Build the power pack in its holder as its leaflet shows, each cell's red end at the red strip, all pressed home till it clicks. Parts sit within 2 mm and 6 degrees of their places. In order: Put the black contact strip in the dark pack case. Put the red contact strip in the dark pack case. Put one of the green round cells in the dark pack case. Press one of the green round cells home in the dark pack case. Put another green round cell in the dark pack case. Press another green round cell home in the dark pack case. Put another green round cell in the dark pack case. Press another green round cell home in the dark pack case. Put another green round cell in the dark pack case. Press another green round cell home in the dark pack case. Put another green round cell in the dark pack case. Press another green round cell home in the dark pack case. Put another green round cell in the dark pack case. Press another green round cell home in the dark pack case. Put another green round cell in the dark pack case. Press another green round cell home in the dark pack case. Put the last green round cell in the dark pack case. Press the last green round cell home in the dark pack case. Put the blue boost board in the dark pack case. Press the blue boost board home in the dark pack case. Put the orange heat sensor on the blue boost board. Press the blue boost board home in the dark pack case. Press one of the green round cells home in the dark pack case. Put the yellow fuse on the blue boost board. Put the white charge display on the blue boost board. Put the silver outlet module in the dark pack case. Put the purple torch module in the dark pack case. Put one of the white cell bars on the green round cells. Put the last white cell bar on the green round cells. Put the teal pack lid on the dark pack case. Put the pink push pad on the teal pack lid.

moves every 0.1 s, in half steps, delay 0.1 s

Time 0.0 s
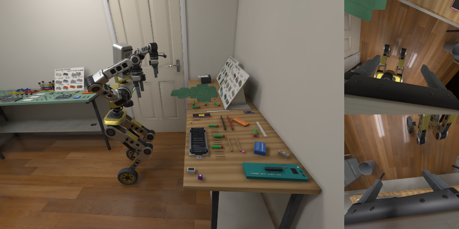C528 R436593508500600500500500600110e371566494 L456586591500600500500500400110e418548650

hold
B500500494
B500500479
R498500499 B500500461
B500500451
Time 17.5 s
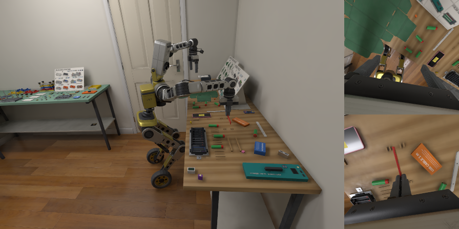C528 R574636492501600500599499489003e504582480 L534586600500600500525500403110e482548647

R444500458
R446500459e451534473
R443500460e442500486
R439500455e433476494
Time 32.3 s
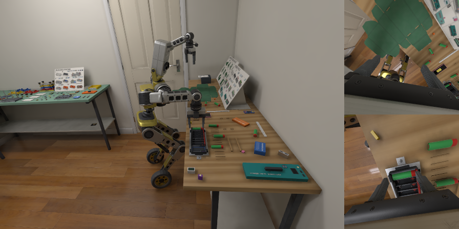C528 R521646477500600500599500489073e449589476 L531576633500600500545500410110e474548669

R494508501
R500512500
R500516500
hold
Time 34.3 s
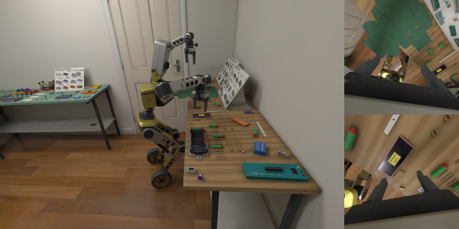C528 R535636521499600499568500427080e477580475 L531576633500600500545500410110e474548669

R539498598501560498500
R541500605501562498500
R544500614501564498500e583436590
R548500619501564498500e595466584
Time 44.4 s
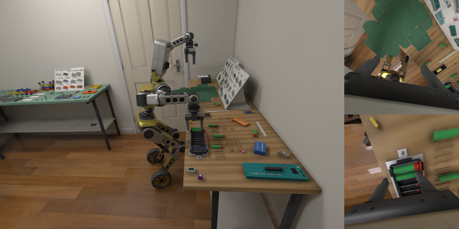C528 R519647472502600500599498489072e446592476 L531576633500600500545500410110e474548669

R506456512500502503507
R524448542500508500500
R545454571500516500500
R558474592499524502500e571492479
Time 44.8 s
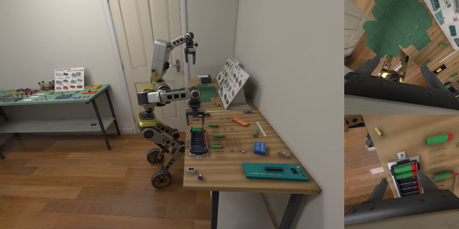C528 R521640476501600500599499486080e449590476 L531576633500600500545500410110e474548669

R562492603500528500500
R566500605500532500500
R562502603500534500500
R549504581503528500500
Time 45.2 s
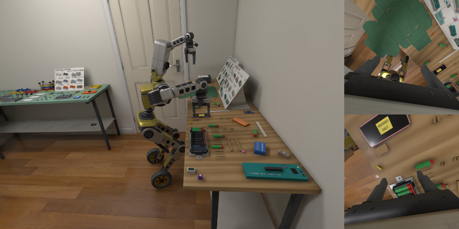C528 R534636497500600499594500467080e467589471 L531576633500600500545500410110e474548669

R534502556503520500500
R528500544501518498500
R529500542501516498500
R527500541500516500500e550502508
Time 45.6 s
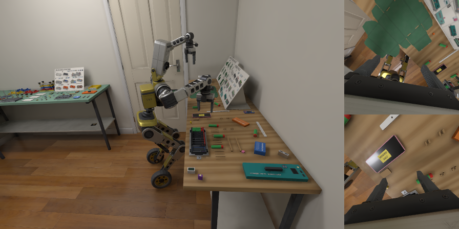C528 R542636511500600500587500451080e485594470 L531576633500600500545500410110e474548669

R529500545500518500500e536450523
R532500552500520500500e529418535
R532500555501520498500
R536500557501522498500
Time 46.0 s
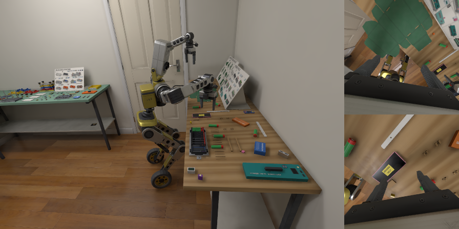C528 R548636521499600500580500439080e494586475 L531576633500600500545500410110e474547669

R548498575501528498500
R560498596501534498500
R567500606501536498500e580442598
R569500607501536498500e587480588
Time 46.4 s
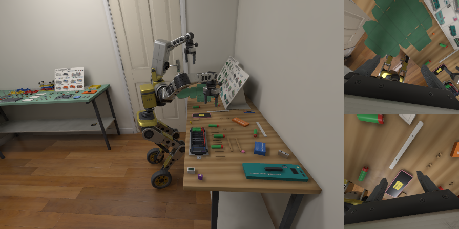C528 R558636537499600499565500424080e506570489 L531576633500600500545500410110e474547669

R566500608501532498500e591512576
R564502604501528498500e587528571
R556514588501522498500e573534563
R545526568501516498500e558536550
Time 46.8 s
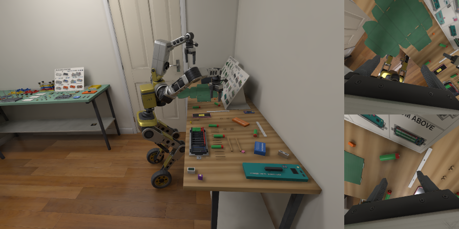C528 R572636560499600500546500411080e525570507 L531576633500600500545500410110e474547669

R526530540e534528529
R511526515e515514510
R504516501e504506501
R501508498
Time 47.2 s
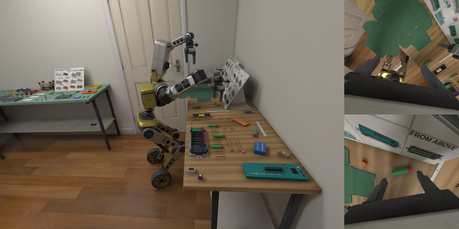C528 R578642570499600500539500408080e533576515 L531576633500600500545500410110e474548669

hold
R500502500500502500500
hold
hold
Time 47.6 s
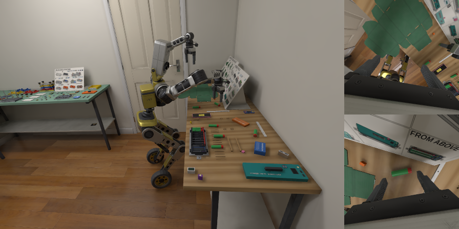C528 R578643570500600500539500408080e533576515 L531576633500600500545500410110e474548669

hold
R500518500
R500536500
R501538498500502500500
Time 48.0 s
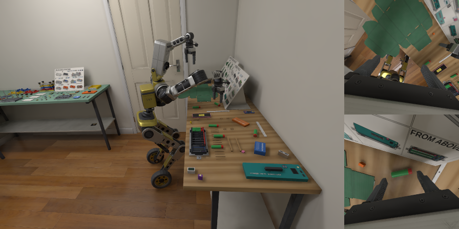C528 R578646570500600500538500408080e534577515 L531576633500600500545500410110e474548669

R501526498
R500516500
R500510500
hold
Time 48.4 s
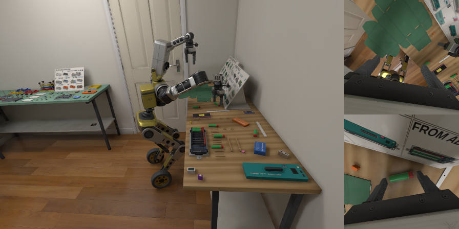C528 R578651570500600500537500407080e535579515 L531576633500600500545500410110e474548669

hold
R500500500500500500460
R500500500500500500460
R500500500500500500460
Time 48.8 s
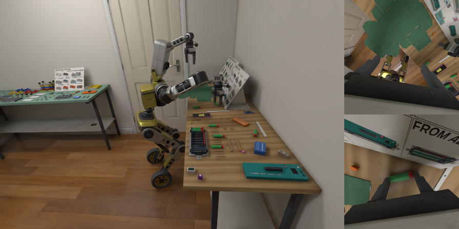C528 R578652570500600500538500407064e535579515 L531576633500600500545500410110e474548669

R500500500500500500490
R500500500500500500490
R500500500500500500490
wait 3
Re497488508
hold
R500494500e493482510
R500472500e488480506
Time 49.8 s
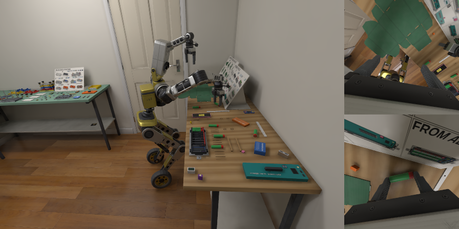C528 R578652570500600500538500407064e535577516 L531576633500600500545500410110e474547669

R500444493e483478496
R495420472500496500500e473478476
R489416443500490500500e462482454
R482442411500480500500e455498429
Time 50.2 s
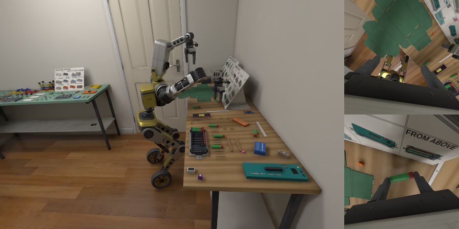C528 R578641567500600500539500408064e531572514 L531576633500600500545500410110e474548669

R479474387499472502500e452518412
R476494378499466502500e450532408
R476500378499464502500e447544412
R474502377498462499500
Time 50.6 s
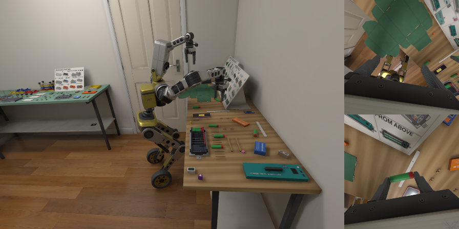C528 R574633545500600501555500417064e520575496 L531576633500600500545500410110e474548669

R469502378498462499500
R460500379499466502500
R452500383499470502500
R445502388497474500500
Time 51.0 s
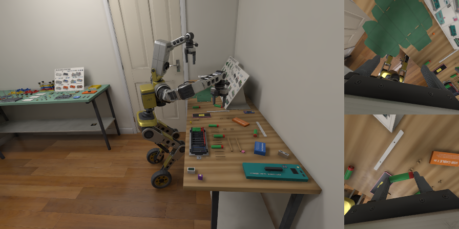C528 R567633519501600501576500435064e507589479 L531576633500600500545500410110e474548669

R444502402497480500500
R462502439498488503500
R482500473498494503500e489526495
R491500489497496500500e492500494
